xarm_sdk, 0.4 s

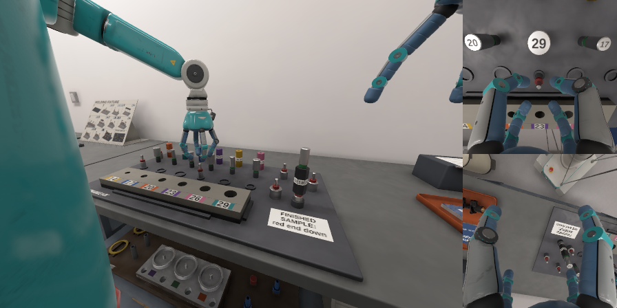R 417 45 1094, 0 0 -100, 0 100 0, 126, tips 0 -73 123, 72 0 123, 0 72 123, -72 0 123. L 350 471 939, 0 0 -100, 97 -26 0, 42, tips 0 28 123, 28 0 123, 0 -28 123, -28 0 123. Base. Head 50 18. Camera 137 72 1080, 61 73 -30, 77 -64 0
right.set_servo_cartesian([416.5, 45.0, 1094.2, 180.0, -0.1, 180.0])
right.set_gripper_position(850)
right.move_thumb(0.0, -72.6, 123.2)
right.move_index(72.4, 0.0, 123.3)
right.move_middle(0.0, 72.4, 123.3)
right.move_ring(-72.4, 0.0, 123.3)
left.set_servo_cartesian([350.0, 471.0, 939.1, -179.9, 0.3, 75.1])
left.set_gripper_position(285)
left.move_thumb(0.0, 27.9, 123.3)
left.move_index(27.5, 0.0, 123.2)
left.move_middle(0.0, -27.7, 123.2)
left.move_ring(-27.7, 0.0, 123.2)
base.move(0.0, 0.0, 0.0)
head.move(50.0, 17.5)

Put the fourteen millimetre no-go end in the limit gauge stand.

right.set_servo_cartesian([416.5, 45.1, 1094.2, 180.0, -0.1, 180.0])
left.set_servo_cartesian([348.3, 471.9, 922.9, -179.7, 0.4, 74.9])
left.set_gripper_position(166)
left.move_thumb(0.0, 15.9, 123.3)
left.move_index(15.5, 0.0, 123.2)
left.move_middle(0.0, -15.7, 123.2)
left.move_ring(-15.7, 0.0, 123.2)
